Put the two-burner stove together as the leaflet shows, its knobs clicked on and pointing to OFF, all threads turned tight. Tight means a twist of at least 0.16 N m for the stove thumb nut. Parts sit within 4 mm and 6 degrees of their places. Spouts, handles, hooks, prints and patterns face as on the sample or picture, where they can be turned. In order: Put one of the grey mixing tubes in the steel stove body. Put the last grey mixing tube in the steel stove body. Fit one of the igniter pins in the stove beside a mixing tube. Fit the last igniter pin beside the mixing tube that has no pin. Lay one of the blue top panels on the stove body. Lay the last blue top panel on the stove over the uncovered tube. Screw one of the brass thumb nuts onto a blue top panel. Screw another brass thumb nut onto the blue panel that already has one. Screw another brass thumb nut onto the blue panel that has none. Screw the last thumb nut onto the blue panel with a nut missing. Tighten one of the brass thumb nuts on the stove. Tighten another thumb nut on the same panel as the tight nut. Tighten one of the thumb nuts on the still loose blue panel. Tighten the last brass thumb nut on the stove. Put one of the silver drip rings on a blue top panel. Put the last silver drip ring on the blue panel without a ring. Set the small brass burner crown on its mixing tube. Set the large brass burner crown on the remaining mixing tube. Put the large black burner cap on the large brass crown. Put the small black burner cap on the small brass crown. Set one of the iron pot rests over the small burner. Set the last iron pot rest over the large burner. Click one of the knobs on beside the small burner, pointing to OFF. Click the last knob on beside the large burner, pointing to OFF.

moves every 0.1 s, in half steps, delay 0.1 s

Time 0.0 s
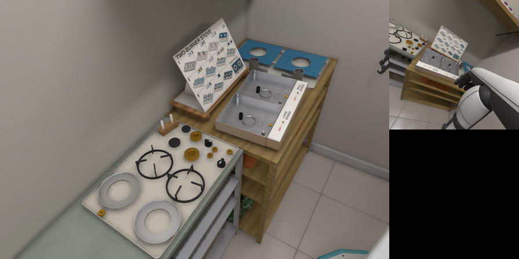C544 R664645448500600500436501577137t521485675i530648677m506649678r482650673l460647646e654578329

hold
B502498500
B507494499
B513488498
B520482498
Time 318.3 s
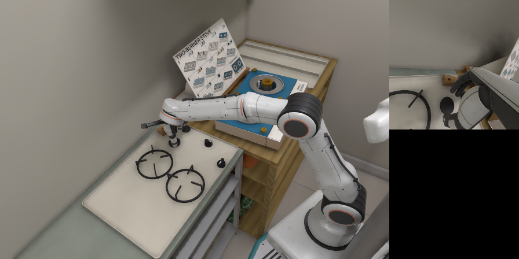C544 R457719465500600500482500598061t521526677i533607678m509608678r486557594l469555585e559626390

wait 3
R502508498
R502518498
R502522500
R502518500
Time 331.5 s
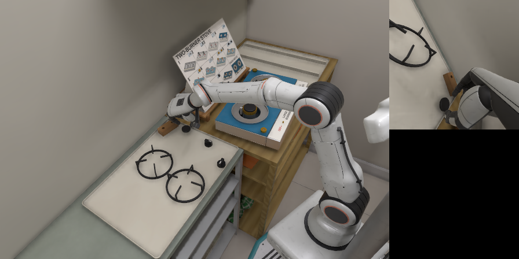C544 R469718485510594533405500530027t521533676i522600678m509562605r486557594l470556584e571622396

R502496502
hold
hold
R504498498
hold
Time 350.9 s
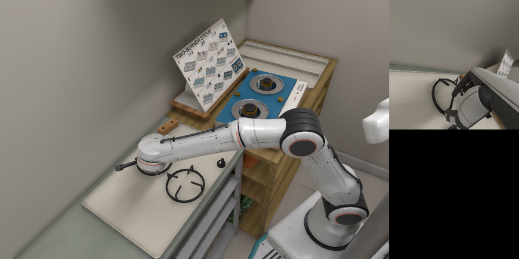C544 R443712426498599512479488597023t521537676i522598678m510564589r486560580l469559572e555626375

R574450553502498500500
R582464561
R582472561
R582476561
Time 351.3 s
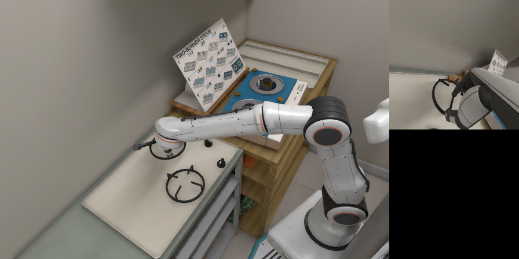C544 R458703438497599511478488597023t521537676i522598678m510564589r486560580l469559572e569619377

R584476562
R584478562
R584478562504498500500t505539486r500501499
R584478560
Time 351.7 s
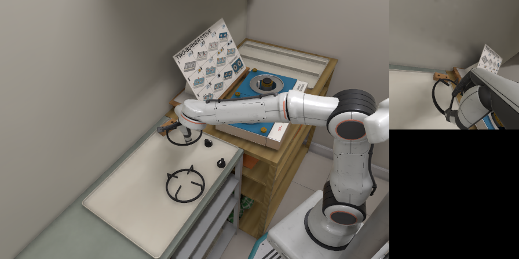C544 R474699450497599511478489597023t521537676i522598678m510564589r486560580l469559572e583615377

R584476560502500500500
R584478562
R584478562
R584478562504500500500
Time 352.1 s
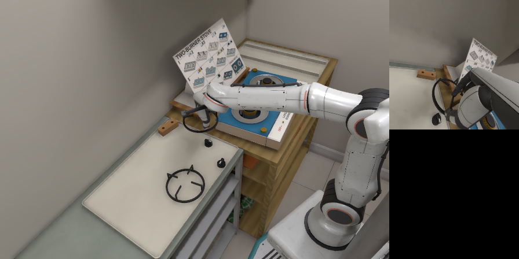C544 R494695466497599511477489597023t522537676i522598678m510564589r486561579l469559572e594613374

R584478562
R584480562502500500500
R582478561
R582476561504500500500
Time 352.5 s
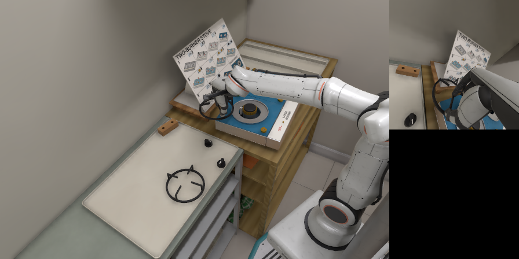C544 R512692480497599510476489596023t522537676i522598678m510564589r486561579l469559572e600613371

R582478561
R584478562
R584478562502500500500
R582478561502498500500
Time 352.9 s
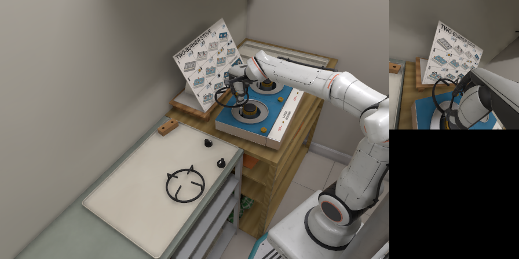C544 R530688494497599511475489596023t522537676i522598678m510564589r486561579l469559572e601613369

R582480563
R584478562
R584480562
R584482560504500500500
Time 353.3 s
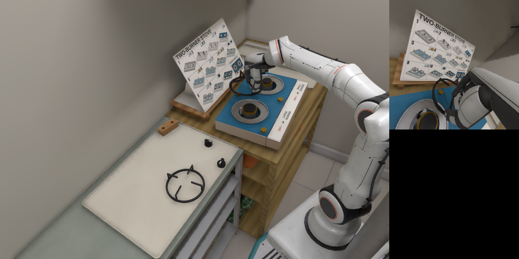C544 R548684507497599510474489596023t522537676i522598678m510564589r486561579l469559572e600613373

R584486562
R584496562
R580510559504500498500
R563530544
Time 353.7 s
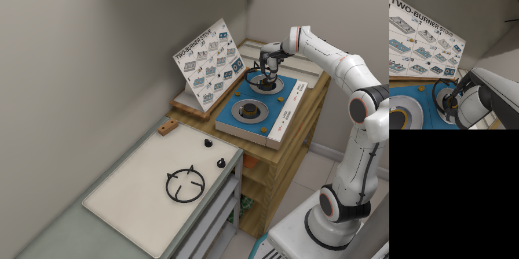C544 R567683522497599510474489596023t522537676i522599678m510564589r486561579l469559572e599614381

R542544529504500500500
R521546515
R506534504
R500514496
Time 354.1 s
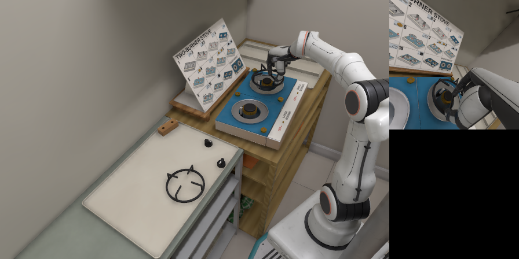C544 R575693528497599510473489596023t522537676i522599678m510564589r486561579l469559572e599615389

hold
hold
hold
R500496498
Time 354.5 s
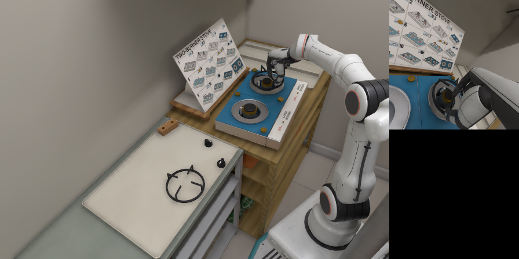C544 R575694528497599511473489596023t522537676i522599678m510564589r486561579l469559572e599615389

hold
R498496498
hold
hold
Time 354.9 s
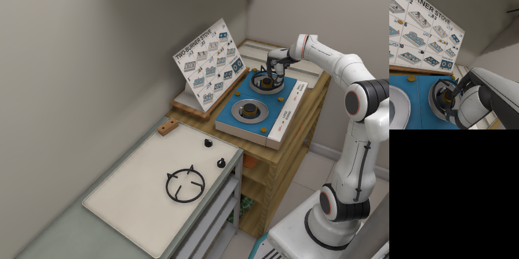C544 R575695528497599511474489596023t522537676i522599678m510564589r486561579l469559572e599615389

hold
R500494496
hold
hold
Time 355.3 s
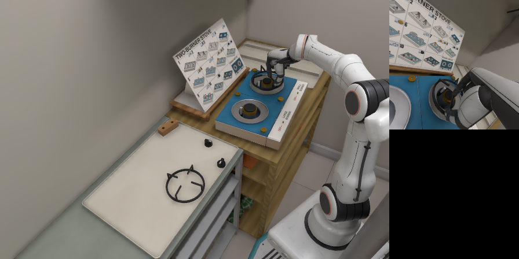C544 R575695528497599511473489596023t522537676i522599678m510564589r486561579l469559572e599615389

hold
R502506500504500502500
R502514500
R502520498504500504500
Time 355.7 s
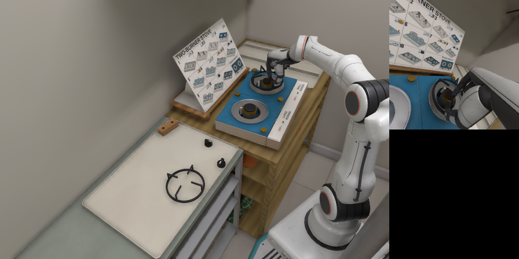C544 R575696528497599512473488596023t522537676i522599678m510564589r486561579l469559572e599615388

R502516498
R502514498
R500510498
R502506498
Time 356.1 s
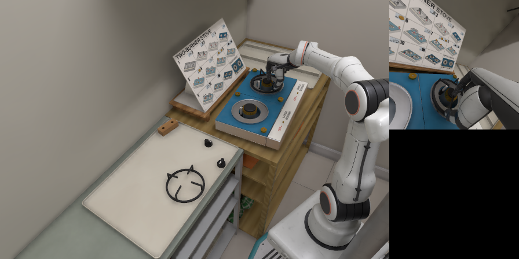C544 R575700528496599513474486595023t522537676i522599678m510564589r486561579l469559572e599615389

R504502498
R502500498
hold
hold
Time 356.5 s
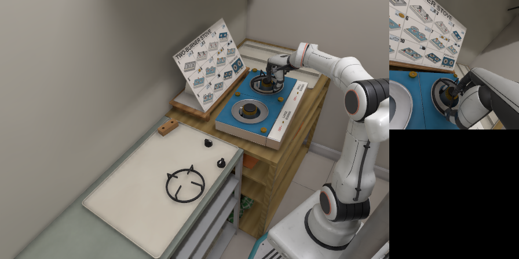C544 R575702528496599513474486595023t522537676i522599678m510564589r486561579l469559572e599615389

hold
hold
hold
hold
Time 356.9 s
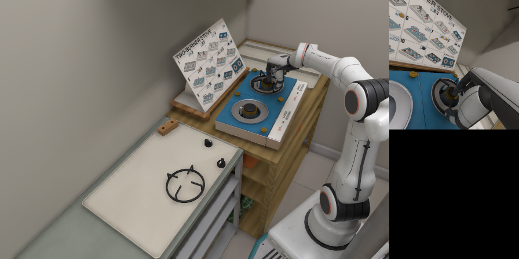C544 R575702528496599513474486595023t522537676i522599678m510564589r486561579l469559572e599615390

R502498498t502520495i502479495
Rt501500500i500499500
Rt500499500i500501500
R500496498t500499500i500501500
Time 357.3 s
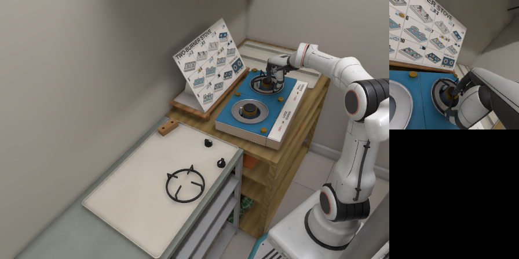C544 R575702528496599513474486595025t522536676i522599678m510564589r486561579l469559572e599615390

Rt500499500i500501500
R500498498500500500500t500498500i500502500
Rt500494500i500504500m500499506r500500504l501498503
Rt500495500m500499508r500498505l501497505
Rt500497500i500501499m499500508r500497510l501497508
Ri499499499m499500508
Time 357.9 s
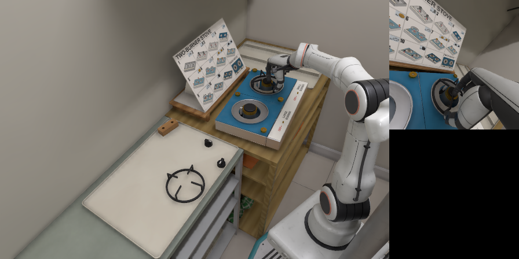C544 R575702528496599513474486595033t522530676i522605679m510563595r486560583l469557575e599615389

Rm500499507r500500505l500500504
Rm500500503r500500503l500500502
R502490498t499501500m500500503r500500503l500500503
R502472498
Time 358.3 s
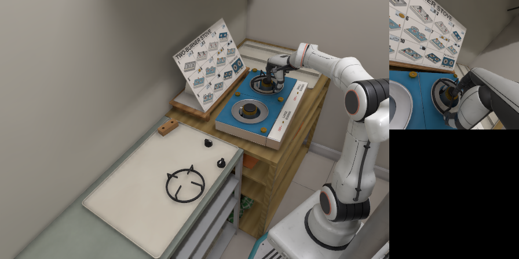C544 R575702528496599513474486595033t522529676i521604678m509562603r486558590l469556582e599615389

R491460487500502500500r500500502l501500502
R472458466500504500500m500500501
R450468441500508500500
R432486420500512498500
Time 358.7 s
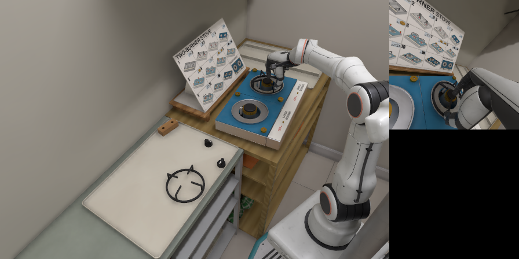C544 R572695525496599513475486596032t521530676i521604678m509562605r486558594l470556585e599614385

R422502407500514498500
R419508403498514500500
R419510403498514500500
R419512403498514500500
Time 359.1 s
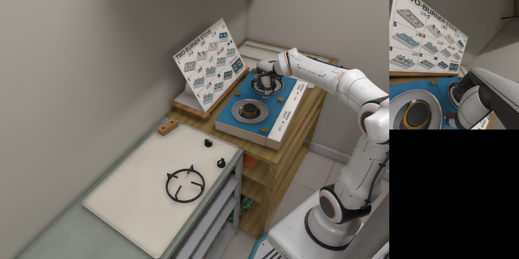C544 R559694508498599515484485598032t521530676i521604678m509562605r486558594l470556585e601613369

R417514403498514500500
R417514403496514500500
R419514405496512500500
R419512405496512500500
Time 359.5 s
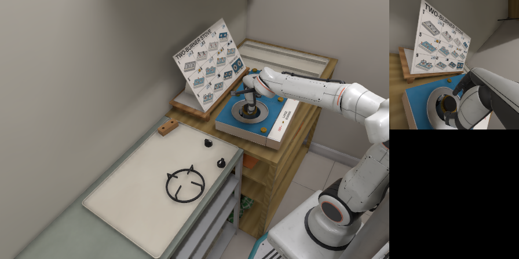C544 R539697485499599515496485599032t521530676i521604678m509562605r486558594l470556585e607614362

R419514403494514498500
R419514403494514498500
R417514403496514500500
R417514403496514500500
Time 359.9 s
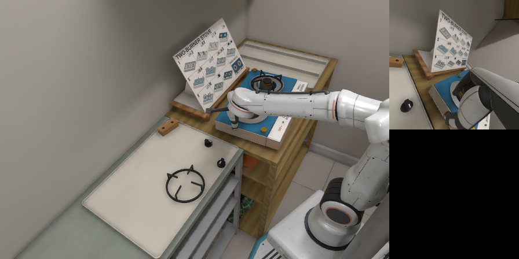C544 R521699464501599515507485599032t521530676i521604678m509562605r486558594l470556585e607613366

R419516405494512500500
R419516405494512500500
R419514405494514500500
R419514403496514498500
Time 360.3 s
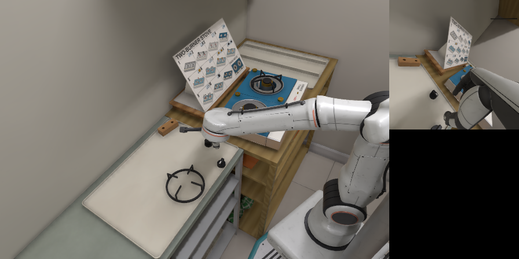C544 R503702443502599515518485597032t521530676i521604678m509562605r486558594l470556585e596613371

R419514403496512498500
R419514403494512500500
R419516403494514500500
R422518407496514500500
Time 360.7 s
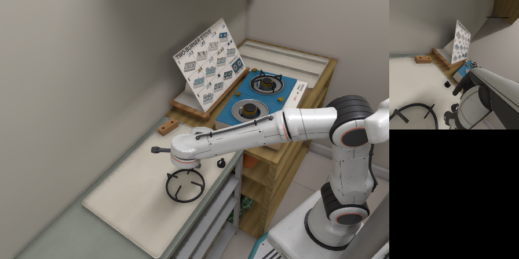C544 R485704422504599515528485595032t521530676i521604678m509562605r486558594l470556585e578616372

R426520411496512500500
R437520422496510500500
R452522441496508500500
R469522462496506500500
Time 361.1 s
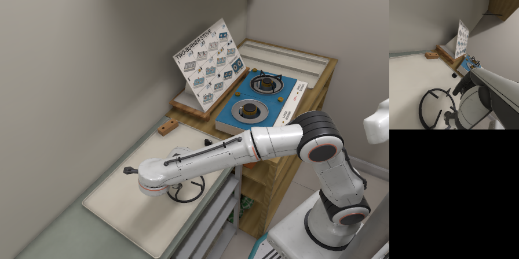C544 R470708403505599514538485591032t521530676i521604678m509562605r486558594l470556585e559623368

R487518481
hold
hold
hold
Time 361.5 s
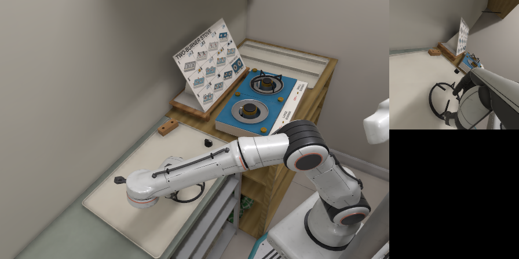C544 R465711397506599513540486590032t521530676i521604678m509562605r486558594l470556585e553627366

hold
hold
hold
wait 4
R502510502
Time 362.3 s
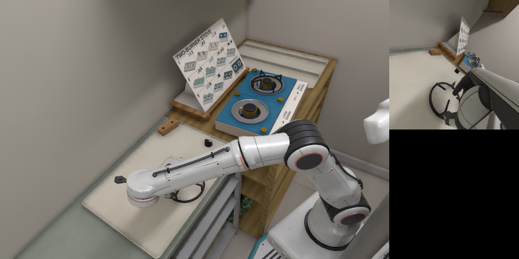C544 R465712397505599512540487591032t521530676i521604678m509562605r486558594l470556585e554627366

R502522502
R502526500
R504522500
R504520500
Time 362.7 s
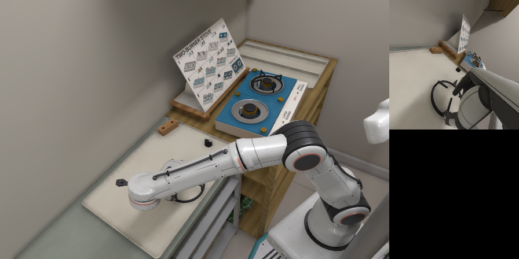C544 R465716398506599512540487591032t521530676i521604678m509562605r486558594l470556585e553627366

R502518500
hold
R502502500
hold
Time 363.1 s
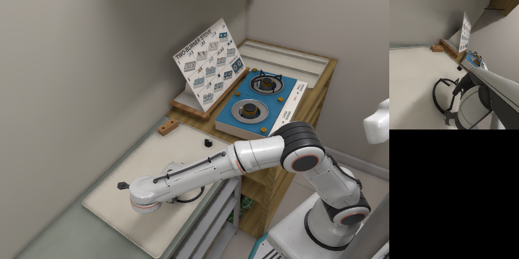C544 R465720397505599512540487591032t521530676i521604678m509562605r486558594l470556585e552628366

hold
Rt500502500i500498500
Rt500508500i500493500
Rt500511500i500489500
Rt500504500i500493500
Rt501511497i502488497m500500498r500500498l500500498
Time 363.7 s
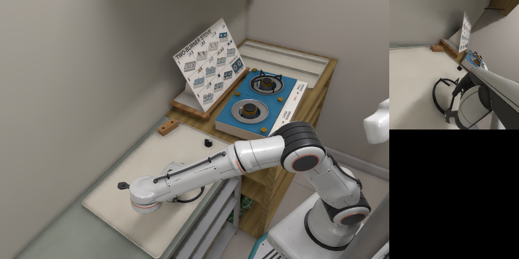C544 R465720397505599512540487591025t521535677i521600678m509562605r486558594l470556585e552628366

Rt503526492i504474492m500500495r500500496l500500496
Rt504538487i506463487r500500496l501501496
Rm500500495r500500496l501501496
Rt504539487i505461487m500500496r500500496l501501496
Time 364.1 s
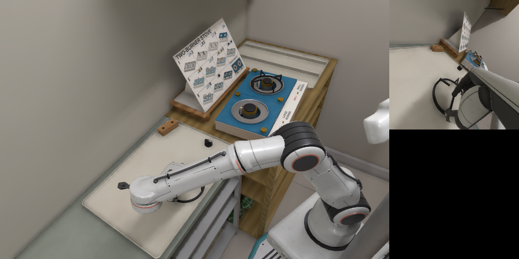C544 R465720397505599512540487591023t521537676i522599678m509562601r486558590l470556581e552628366

Rm500500496r500500496
Rm500500496r500501496l500501497
Rm500500496r500501496l500501497
Rm500500496r499501496l500501497
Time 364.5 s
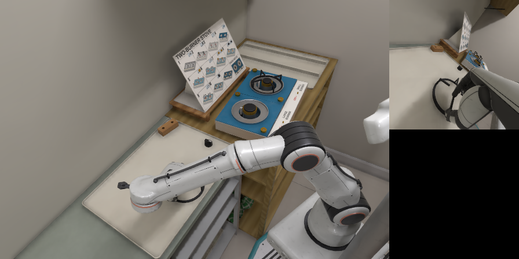C544 R465720398505599512540487591022t521537676i521598678m509562595r486558585l470557577e552628366

Rm500501496r499501496l500501497
hold
Rm500502498r500502498l500501498
hold
hold
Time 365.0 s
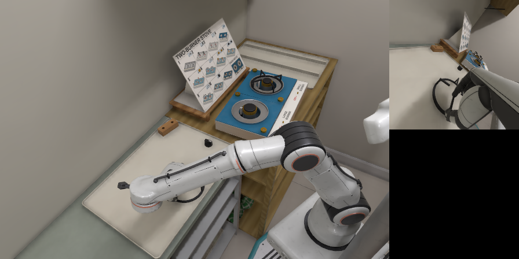C544 R465720397505599512540487591023t521537676i521598678m509564589r486560580l469559572e552628366

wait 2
R504482500
R506462502500500500500
R515440513500498502500
R530430528500494500500
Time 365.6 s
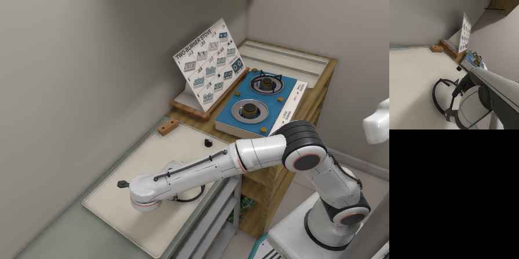C544 R466717397505599511540488591024t521537676i521598678m509564589r486560580l469559572e553627366

R551436549502488500500
R566450564502484500500
R573462571502484500500
R575468573504484498500
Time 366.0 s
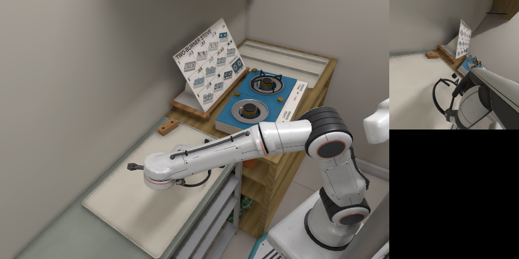C544 R475704407503599511532489594024t521537676i521598678m509564589r486560580l469559572e568619369

R577474573504482498500
R577476573504482500500
R577476575504484500500
R575474573504484500500
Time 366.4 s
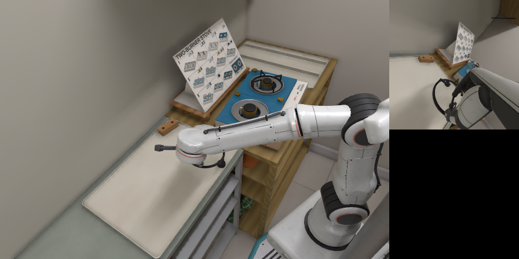C544 R492699423502599511519489598024t521537676i521598678m509564589r486560580l469559572e589614371

R575476573504482498500
R575476573504482500500
R575476575504484500500
R577474575506484500500
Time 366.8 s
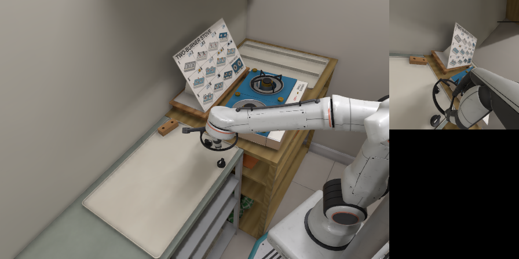C544 R508695440500599511505489599024t521537676i521598678m509564589r486560580l469559572e607613368

R577474573506484500500
R577474575504482500500
R575476577504482500500
R575478575506484500500
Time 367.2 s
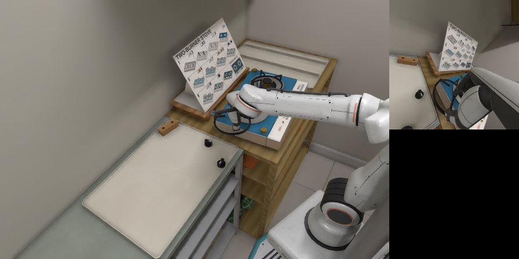C544 R524691456499599510492490599024t521537676i521598678m509564589r486560580l469559572e617615359

R575480575506484500500
R573488573504484500500
R567502568504486502500
R556518556506488502500
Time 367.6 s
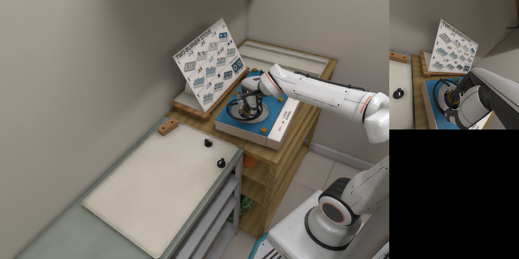C544 R540688472498599510479490597024t521537676i521598678m509564589r486560580l469559572e615616351

R534526534
R513526513
R502516502504500500500
hold
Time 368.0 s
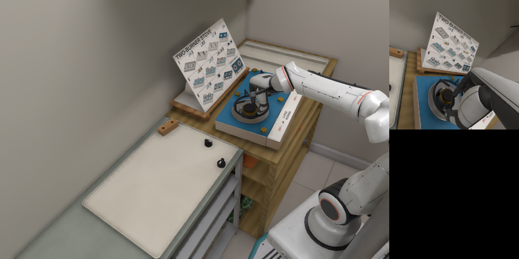C544 R548693480497599511473489596024t521537676i521598678m509564589r486560580l469559572e610615352

hold
hold
R500494500504500500500
hold
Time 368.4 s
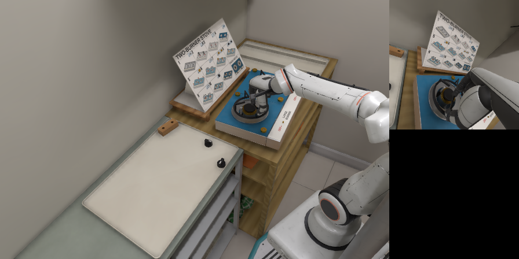C544 R548695480497599511473488596024t521537676i521598678m509564589r486560580l469559572e610615352

hold
R502496500502500502500
hold
Rt503539487i507461486r499501499
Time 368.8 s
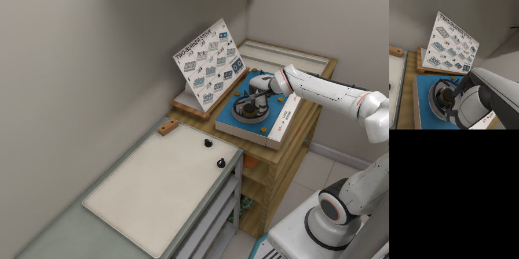C544 R548695480497599512473487595024t521537676i521598678m509564589r486560580l469559572e610615352

hold
hold
hold
hold
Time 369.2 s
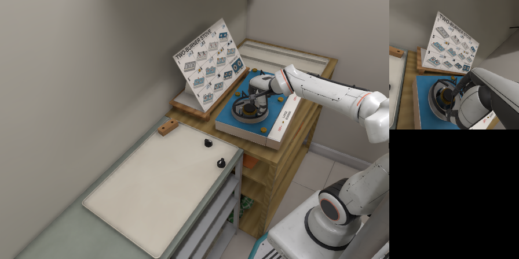C544 R548695480497599512473487595023t519537676i523599678m509564589r485561579l469560572e610616351

R500498500
Rt507538487
R500496500
hold
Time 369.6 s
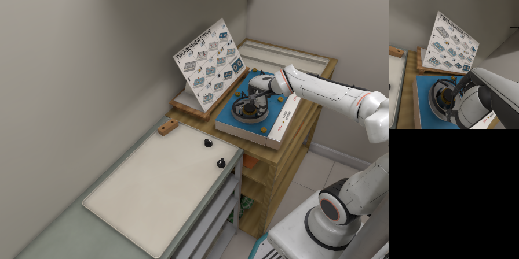C544 R548695480497599512473487595023t518537676i524599678m509564589r485561579l469560572e610615352

hold
R502496500502502502500
R502496498504506504500t507538487
R500494498504508506500
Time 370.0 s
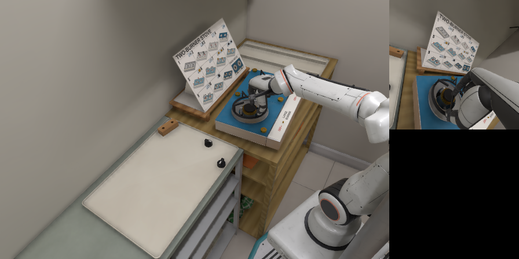C544 R548695480497599512473487596023t520537676i524599678m509564589r485561579l469560572e610615352

R500494498504510506500
R502494500504508504500
R502496498504506502500
hold
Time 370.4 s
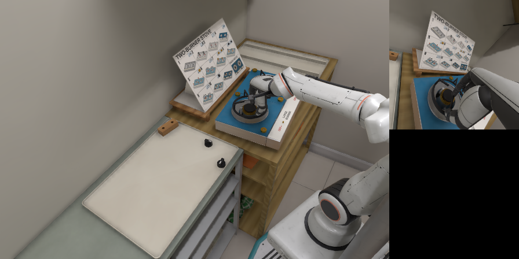C544 R547695480494599514480485597023t521537676i523599678m509564589r485561579l469560572e612616351

R500496500
hold
hold
hold
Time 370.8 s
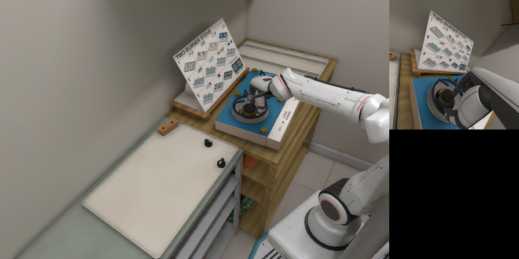C544 R547694480494599515482484597023t522537676i523599678m509564589r485561579l469560572e612616351

hold
hold
Rt507538487
hold
